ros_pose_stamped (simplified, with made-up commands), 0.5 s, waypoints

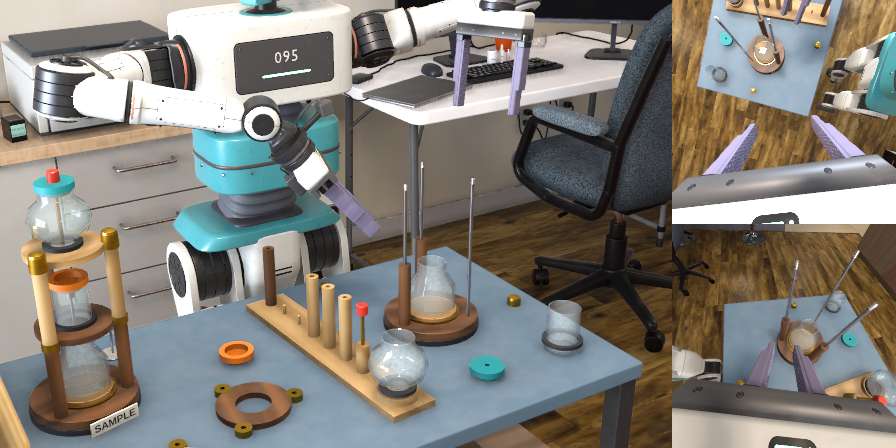R 452 -9 169, 20 62 -75, 95 -31 0, 34. L 392 277 317, 7 -15 -99, -92 -40 0, 100. Base. Camera 1709 -756 779, -81 44 -39, 49 87 -2
right_pose: {position: {x: 0.4519, y: -0.0088, z: 0.1692}, orientation: {x: -0.758, y: -0.550, z: -0.284, w: 0.206}}
right_gripper: {position: 0.0337}
left_pose: {position: {x: 0.3923, y: 0.2766, z: 0.3174}, orientation: {x: 0.833, y: -0.546, z: 0.071, w: 0.044}}
left_gripper: {position: 0.1000}
base: {forward: 0.0000, left: 0.0000, turn_left: 0.000}

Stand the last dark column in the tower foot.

right_pose: {position: {x: 0.4046, y: -0.1678, z: 0.2271}, orientation: {x: -0.805, y: -0.588, z: -0.063, w: 0.045}}
right_gripper: {position: 0.1001}
left_pose: {position: {x: 0.3766, y: 0.0902, z: 0.2701}, orientation: {x: 0.754, y: -0.613, z: 0.182, w: 0.151}}
left_gripper: {position: 0.0497}
base: {forward: -0.0003, left: 0.0000, turn_left: 0.000}
